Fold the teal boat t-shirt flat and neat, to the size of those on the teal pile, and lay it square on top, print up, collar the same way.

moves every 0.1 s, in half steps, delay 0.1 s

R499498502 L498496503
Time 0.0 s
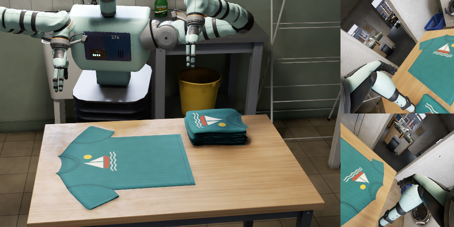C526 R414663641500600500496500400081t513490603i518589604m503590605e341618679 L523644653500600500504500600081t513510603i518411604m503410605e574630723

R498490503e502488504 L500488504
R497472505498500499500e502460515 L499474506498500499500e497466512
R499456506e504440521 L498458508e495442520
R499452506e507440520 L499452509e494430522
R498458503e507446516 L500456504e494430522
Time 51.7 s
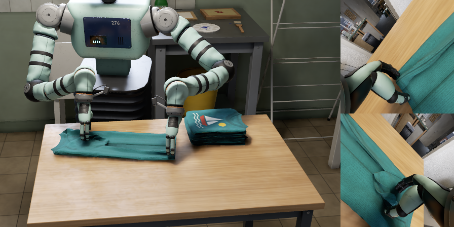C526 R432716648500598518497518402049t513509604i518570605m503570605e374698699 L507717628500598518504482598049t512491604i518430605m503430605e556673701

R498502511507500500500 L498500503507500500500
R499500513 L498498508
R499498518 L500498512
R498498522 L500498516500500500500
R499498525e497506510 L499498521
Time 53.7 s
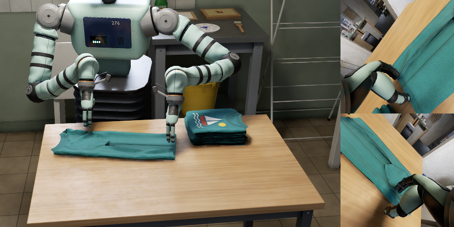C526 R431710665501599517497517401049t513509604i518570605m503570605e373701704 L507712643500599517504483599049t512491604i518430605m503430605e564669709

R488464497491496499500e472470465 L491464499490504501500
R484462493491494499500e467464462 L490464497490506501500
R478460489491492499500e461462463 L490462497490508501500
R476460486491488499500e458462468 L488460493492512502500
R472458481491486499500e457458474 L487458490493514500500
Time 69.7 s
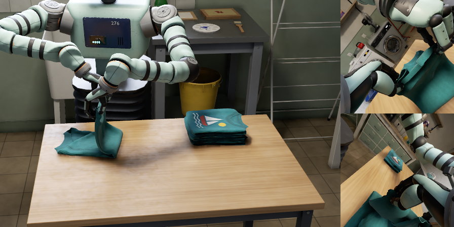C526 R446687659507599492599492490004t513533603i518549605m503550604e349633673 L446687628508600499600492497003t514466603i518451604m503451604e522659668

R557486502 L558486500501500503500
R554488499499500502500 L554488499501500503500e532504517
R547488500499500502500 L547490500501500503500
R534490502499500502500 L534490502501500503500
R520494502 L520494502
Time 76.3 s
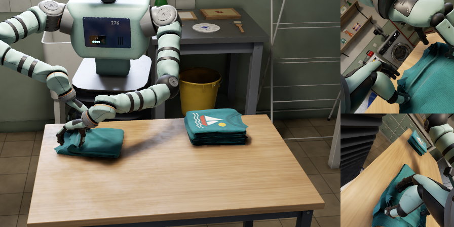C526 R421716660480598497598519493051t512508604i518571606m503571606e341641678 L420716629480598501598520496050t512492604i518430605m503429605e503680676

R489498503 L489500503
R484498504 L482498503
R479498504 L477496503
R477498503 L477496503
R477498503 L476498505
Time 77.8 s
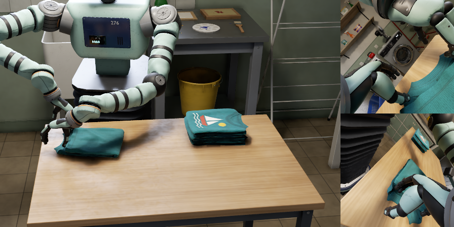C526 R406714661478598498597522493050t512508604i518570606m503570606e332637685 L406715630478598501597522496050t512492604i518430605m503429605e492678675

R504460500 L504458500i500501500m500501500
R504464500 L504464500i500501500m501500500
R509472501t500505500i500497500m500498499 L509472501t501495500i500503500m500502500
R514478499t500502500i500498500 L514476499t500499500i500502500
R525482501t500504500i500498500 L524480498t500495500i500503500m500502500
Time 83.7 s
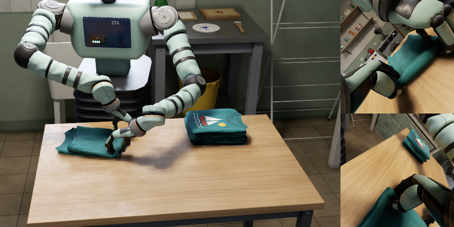C526 R461722657481598501598519497014t513528603i518554604m504556604e379648666 L461721626481598501598519496012t514469601i518446604m503444604e529683684

Rt501508498i500495499 Lt500495499i500506499
R496500502m500496500 L499502502t501494499i500507499m500504500
Rt501509497i500495499m500496499 L499502502t501494498i500508498m500505499
R497502501t501509497i499494499m500496499 Lt501493498
R497502501t501509497m500496499 Li500508498m500505499
hold
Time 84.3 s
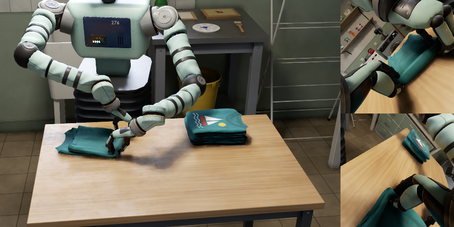C526 R461722657481598501598519497008t513532602i518551604m503553604e379648666 L461721626481598501598519496006t513467602i518449604m503447604e529683684

R496502502t501509497i500494498m500496499 L499502502t501493498
Rm500496499 Lt501492497i499508497m500504499
Li499508497m500504499
Rt501509497 Lt501491497
Rt501510497
hold
Ri500494498m500496499 Li500509498m501504499
hold
Li500509497m500505499
Lt501490497i500509497
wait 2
Lt501489496i499510497m501505499
hold
Lm500506498
Lm500506498
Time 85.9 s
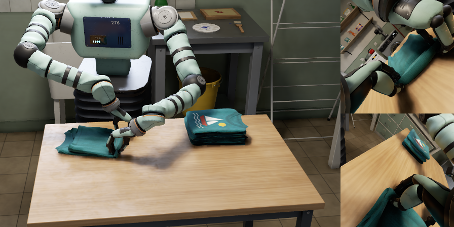C526 R461721657481598500598519497006t513532602i518550604m503551604e379648666 L460721626481598501598519496004t513467603i518451605m504450605e529683684

hold
Lt501488496i500510496
hold
hold
Li499510496
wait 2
R497496501 L501498503
R497488501501500498500 L501490503
R499482502499500497500t501510497i499493498 L499484502499500497500
R499478502499500497500m501496499 L499478502500500496500
R498476503m501495499 L499476502m500505498
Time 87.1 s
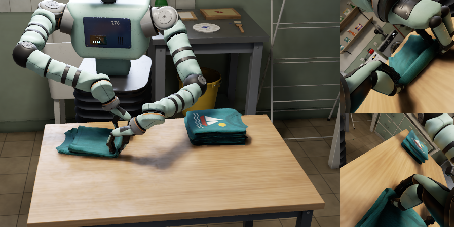C526 R461719657482598500598518497005t513533602i518550604m503551604e378647666 L461719626482598500598518496004t513467603i518451605m504451605e529682684

R498474503499500497500t501510496 L499474502499500497500i499511496
R501474503i500492497m500495498 L499472502
R501472503499500497500t501511496 L498472503499500497500t501487495
R499470502 L499470502
R499468502502500497500 L502468501501500498500
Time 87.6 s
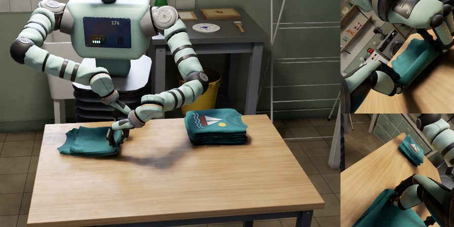C526 R461713657484599500599516497004t513533603i517550604m504550605e376643666 L461713626484599500599516496004t513467604i517451605m503452605e531678682

R502466504m500495498 L501464503499500497500
R502462504499500497500 L502462504500500496500
R503460502499500497500 L506460501
R506458501500500496500 L504458500499500497500
R508458502500500496500 L506458501500500496500
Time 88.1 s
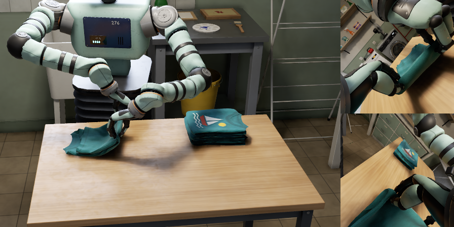C526 R462703657487599500599513497004t513533603i518550604m503550605e374638665 L462703626487599501599513497003t513467604i517451605m503452605e534673680

R506456501500500496500e501474498 L506456501500500496500e502480489
R506456501 L506454501
R508456502499500497500 L508454502499500497500
R508456502500500496500 L508456502500500496500
R508456502500500496500 L508456502m500505498
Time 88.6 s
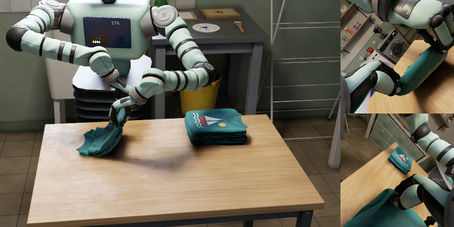C526 R464692657490600500599510497004t513533603i518550604m503550605e374631665 L464692626490600500599510497003t513467604i517451605m503452605e536667677

R508458502 L508458502499500497500
R507462504499500497500 L506460501499502497500
R508462502 L509462501
R508462502499500497500 L508464502501500498500
R508464502499500497500 L508464502500500496500
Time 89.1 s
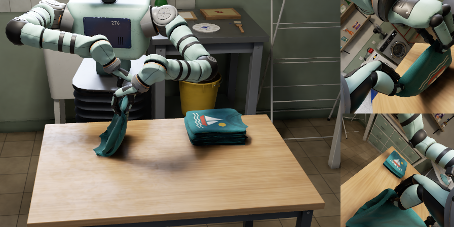C526 R467681657493600500600507497004t513533603i518550604m503550605e375625665 L467681625493600500600507496003t513467604i517451605m503452605e538659675

R508464502499500497500 L509462501
R508464502 L508464502
R508466502499500497500 L508464502499500497500
R511466502500500496500 L511464502
R509464501 L509466501499500497500
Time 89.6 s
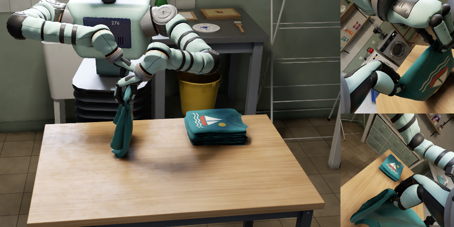C526 R470672657495600500600505497004t513533603i518550604m503550605e376621666 L470672625496600500600504496003t513468604i517451605m503452605e540653674

R508466502 L509466501
R510466503499500497500 L511466502501500498500
R512466503 L511466504501500498500
R512468503499500497500 L511466502499500497500
R511468502 L511468502
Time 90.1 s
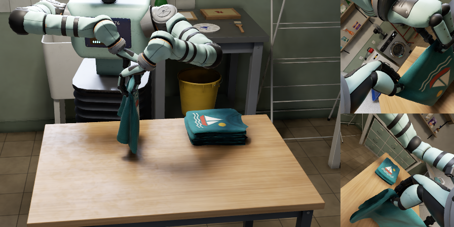C526 R473663657498600500600502497004t513533603i518550604m503550605e379616666 L473663625497600500600503496003t513468604i517451605m503452605e541646673

R511466502 L511468502499500497500
R511468502499500497500 L511468502
R511470502 L512468503501500498500
R512470503 L512470503
R512472503499500497500 L511472502499500497500
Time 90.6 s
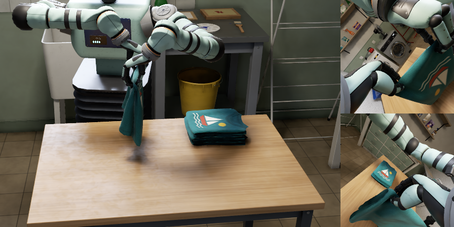C526 R477655656499600500600501497004t513533603i518550604m503550605e382613667 L477655625499600500600501496003t513468604i517451605m503452605e542640673

R505482503 L506480501
hold
hold
R499496502
R499496502
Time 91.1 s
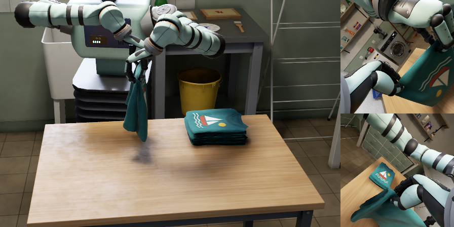C526 R479651656500600500600500497004t513533603i518550604m503551605e383611667 L479651625500600500600500496003t513468604i517451605m503452605e543637673

hold
hold
R495498504
L495496504
hold
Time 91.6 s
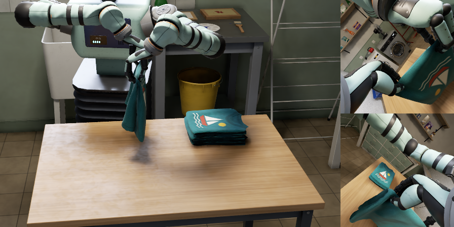C526 R479651656500600500600500497004t513533603i518550604m503551605e383611668 L479651625500600500600500496003t513468604i517451605m503452605e543637673

hold
R498496503
hold
hold
hold
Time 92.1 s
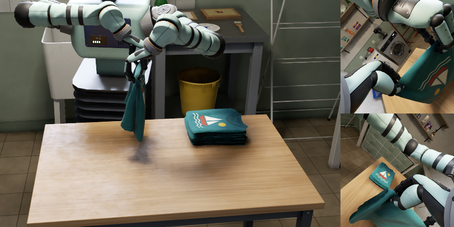C526 R479651657500600500600500497004t513533603i518550604m503550605e383611668 L479651625500600500600500496003t513468604i517451605m503452605e543637673

hold
hold
hold
hold
hold
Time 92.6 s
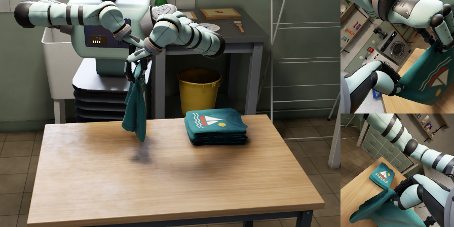C526 R479651657500600500600500497004t513533603i518550604m503550605e383611668 L479651625500600500600500496003t513468604i517451605m503452605e543637673

hold
hold
B499503501
B498510503
B496519505
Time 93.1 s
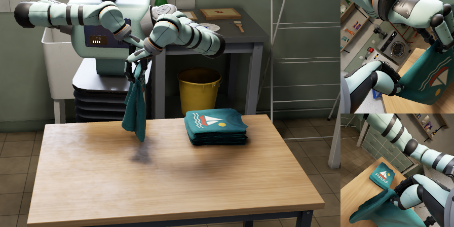C526 R479651657500600500600500497004t513533603i518550604m503550605e384611668 L479651625500600500600500496003t513468604i517451605m503452605e543637673

L510498503 B493529508
B491539510
B490546512
B488552514
B486558516
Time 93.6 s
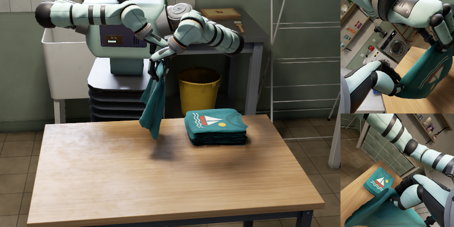C526 R500651662500600500600500500004t513533603i518550604m503550605e405611669 L501651630500600500600500500003t513468604i517451605m503452605e564637680

B486562517
B485564517
B485564517
B485563517
B486561517
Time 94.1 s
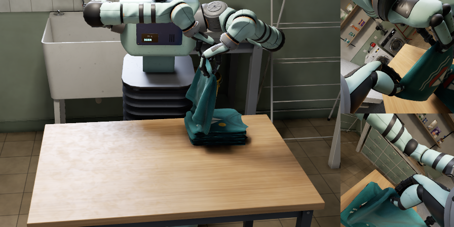C526 R541651673500600500600500506004t513533603i518550604m503550605e445611674 L544651641500600500600500506003t513468604i517451605m503452605e603637696

B487558516
B488553514
B489546512
B491537510
B493529508
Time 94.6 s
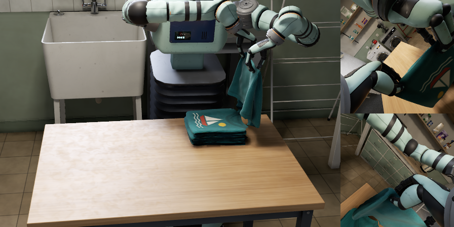C526 R577651685500600500599500512004t513533603i518550604m503550605e480611681 L582651654500600500599500512003t512468604i517451605m503452605e637637711

B496520506
B498510503
hold
hold
hold
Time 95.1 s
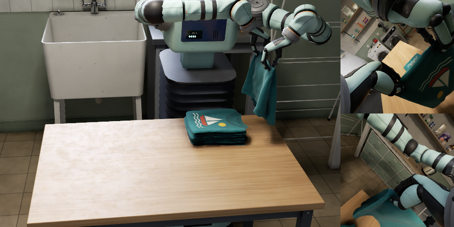C526 R587651689500600500599500514004t513533603i518550604m503550605e491611683 L593651658500600500599500514003t512468604i517451605m503452605e647637716

hold
hold
hold
hold
hold
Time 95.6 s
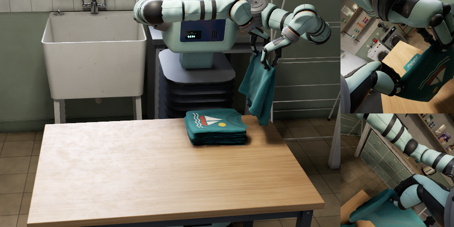C526 R587651689500600500599500514004t513533603i518550604m503550605e491611683 L593651658500600500599500514003t512468604i517451605m503452605e647637717

hold
hold
hold
hold
hold
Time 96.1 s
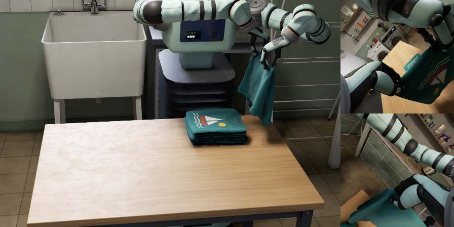C526 R587651689500600500599500514004t513533603i518550604m503550605e491611683 L592651658500600500599500514003t512468604i517451605m503452605e647637717

hold
hold
hold
hold
R499498502 L499498502
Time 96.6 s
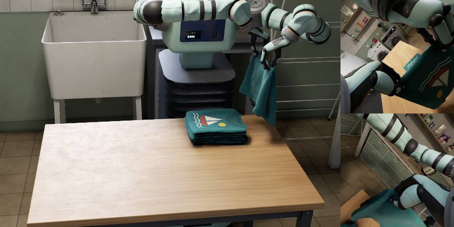C526 R587651689500600500599500514004t513533603i518550604m503550605e491611683 L592651658500600500599500514003t512468604i517451605m503452605e647637717

R503504502 L501504503
R508512502 L503512502
R510516503 L504514500
R508516502 L504516500
R506514501 L502516501
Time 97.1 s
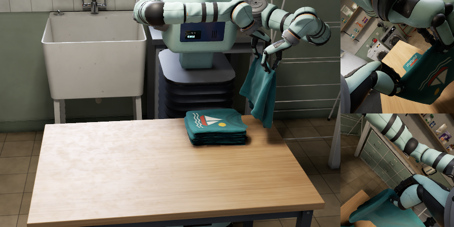C526 R589654689500600500599500514004t513533603i518550604m503550605e493613683 L594654658500600500599500514003t512468604i517451605m503452605e648639717

R505516503 L501516503
R502516504500502500500 L501516503
R501516503 L499516502
R499520502 L497520501
R497522501 L497522501
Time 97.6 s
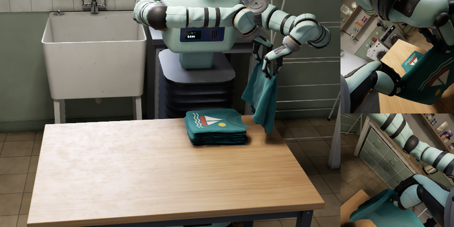C526 R591660689500600500599500513004t513533603i518550604m503550605e495616683 L595660658500600500599500514003t512468604i517451605m503452605e648642718

R496522502 L496522502
R496522502 L496522502
R496520502 L498520503
R496518502 L496516502
R493514503 L493512500
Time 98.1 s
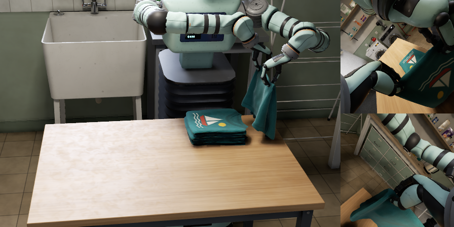C526 R591667689500600500599500513004t513533603i518550604m503550605e495620682 L594667658500600500599500514003t512468604i517451605m503452605e649647719

R490510501501500498500 L490510501499500497500
R484508500500500496500 L486510501500500496500
R479508499501498494500 L481508500501500494500
R478506498501500494500 L478504498501500494500
R478504501501500494500 L478502498500500496500
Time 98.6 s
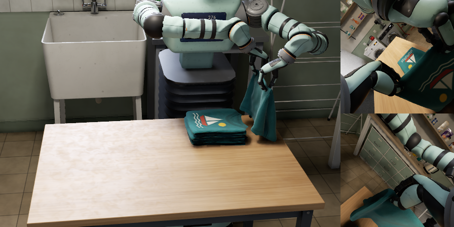C526 R588671689503600500599497514004t513533603i518550604m503550605e491623681 L592671658503600501599497514003t512468604i517451605m503452605e647648718

R478502501500500496500 L478502501499500495500
R477502500500500496500 L478500501500500493500
R475500499501500494500 L475498499501500494500
R473498498501500494500 L473500498500500496500
R473500498501500494500 L473500498499500495500
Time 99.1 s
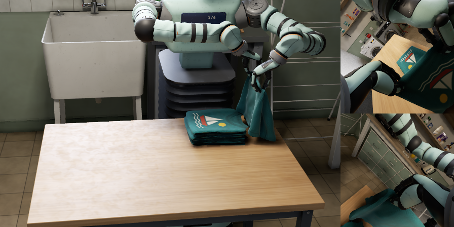C526 R582672688508600501599492513004t513533603i518550604m503550605e483626680 L586672657508600501599491513003t512468604i517452605m503452605e643648715

R472500500501500494500 L472498500500500493500
R472500500501500494500 L472498500501500494500
R473498498501500494500 L473498498501500494500
R472500500501500494500 L473500498501500494500
R472500500500500493500 L473500498500500493500
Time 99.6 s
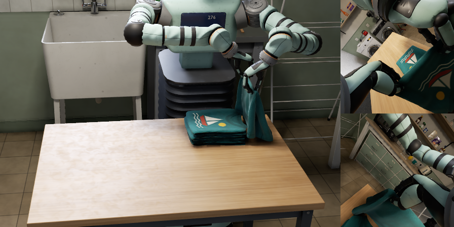C526 R575673687515599502598485513004t513533603i518550604m503550605e474630680 L579673656514599502598485513003t512468604i517452605m503452605e638646711

R475502499500498493500 L472500500500500493500
R475504499501498494500e472512504 L475502499500500493500
R475506499501500494500 L477504500500500493500
R477508500501500494500 L477508500501500494500
R477508500502500492500 L475508499501500494500
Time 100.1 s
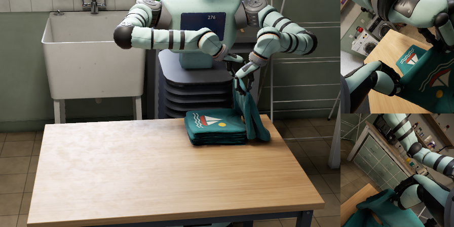C526 R569674686521598503597479513004t513533603i518550604m503550605e464633681 L573674655521598502597479513003t512468604i517452605m503452605e633645707

R475510499501500491500 L475508499501500491500
R475512499500500493500 L475510499501500491500
R477512500501500494500 L478512498500500493500
R479512499502500492500 L477512500500500493500
R478512498500500493500 L477512500500500493500
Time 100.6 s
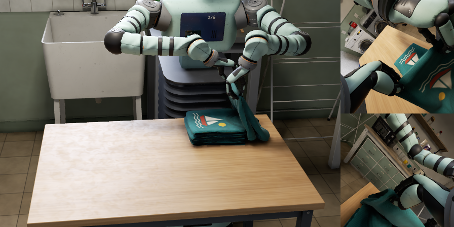C526 R562678685528596504595472513004t513534603i518550604m503550605e456639683 L566678654528596504595471513003t512468604i517452605m503452605e626644703

R477512500500500493500 L478512498500500493500
R478512501501500494500 L479510499500500493500
R478512501501500494500 L478510501501500494500
R478512498501500494500 L478512498501500494500
R478514498501500494500 L478514498500500493500
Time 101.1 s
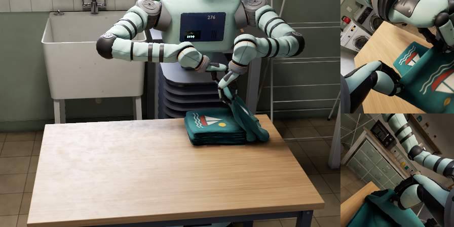C526 R556682684535594505593465512004t513534603i518550604m503550605e448646687 L560682653535594505593465512003t512468604i517452605m503452605e619644701

R478514501500500493500 L478514501500500493500
R478514501500500493500 L479512499499500495500
R479514499501500494500 L479512499500500496500
R479514499501500494500 L479514499501500494500
R481516500500500496500 L479514499500500493500
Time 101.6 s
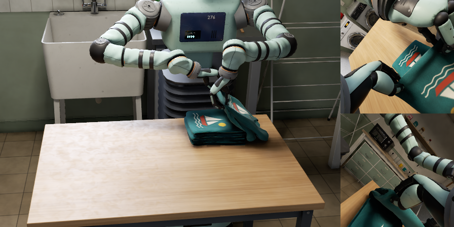C526 R550686684541591506590459512004t513534603i518550604m503550605e441652692 L554686652541591505590459512003t512468604i517452605m503452605e612645699

R481514500500500496500 L478514501499500495500
R481514500501500494500 L481512500500500496500
R481514500501500494500 L481512500500500496500
R481512500500500496500 L481512500500500496500
R484510500500500496500 L484510500500500496500
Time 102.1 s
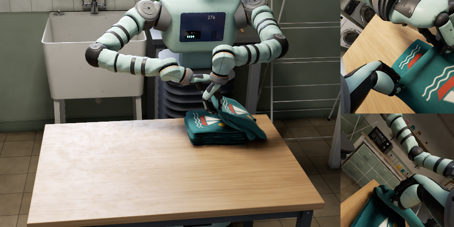C526 R545691683546589507588454512004t513534603i518550604m503550605e436659698 L548691652546589506588454512003t512468604i517452605m503452605e604646697

R484512500500500496500 L484510500500500496500
R484512500499500497500 L483510501499500497500
R484510500499500497500 L486510501499500497500
R486510501500500496500 L486510501500500496500
R486510501500500496500 L486508501499500495500
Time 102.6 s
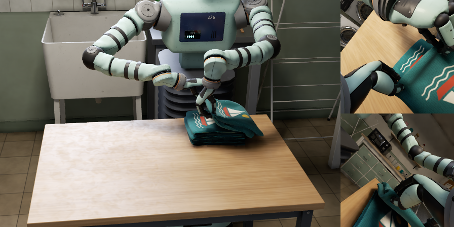C526 R540695682549587507586450512004t513534603i518550604m503550605e432663703 L543695651549587507586450512003t512468604i517452605m503452605e596646697

R486508501500500496500 L486508501
R486508501 L486508501499500497500
R486510501499500497500 L486508501
R487510499499500497500 L486508501499502497500
R488508500501500498500 L487508502
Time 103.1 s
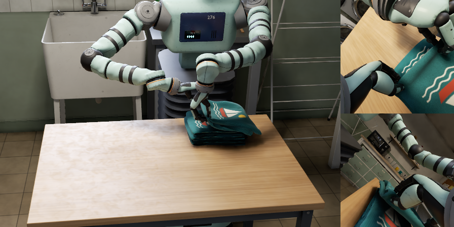C526 R535698682553585507584447512004t513534603i518550604m503550605e429668708 L539698650552585507584447512003t512468604i517452605m503452605e589647697

R489506503501500498500 L487506502499500497500
R495502501
hold
L503498502500500500500
hold
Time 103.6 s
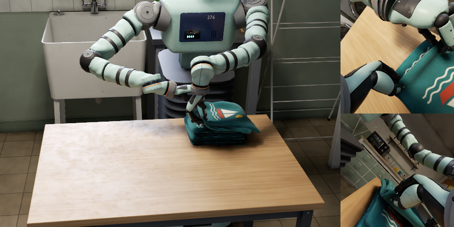C526 R533700681554584507583446511004t513534603i518550604m503550605e428669710 L536700650554584507583445511003t512468604i517452605m503452605e585647698

L501496503
hold
hold
L504496505
R505496503 L505496503
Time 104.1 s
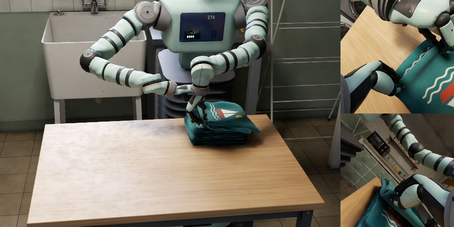C526 R533700681554584507583446511004t513534603i518550604m503550605e428669710 L536700650554584507583445511003t512468604i517452605m503452605e584647698

hold
hold
L502496504
hold
R499498502 L501498503
R495500501e497500501 L496500502501500503500
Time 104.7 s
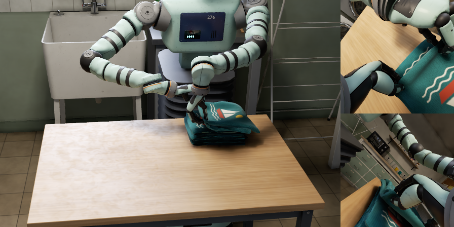C526 R533700681554584507583446511004t513534603i518550604m503550605e428669710 L537700650554584507583445511003t512468604i517452605m503452605e585647698

R490502501499500497500e495500504 L490502501500500504500
R490504501e496504507 L488502500500500504500
R488502500e498504508 L490500501500500504500
R488502500 L491500504499500506500
R490504501500500500500 L492502502499500506500
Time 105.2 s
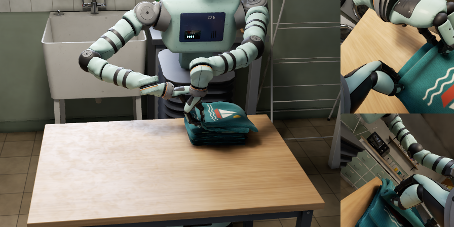C526 R530701681555583507582445511004t513534603i518550604m503550605e427670711 L533701649551586507585448511003t512468604i517452605m503452605e583648698

R492502502 L492502502500500504500
R490502501 L490502501498500503500
R490502501 L490502501497500505500
R490502501501500498500 L492502502499500506500
R490502501 L492500502500500504500
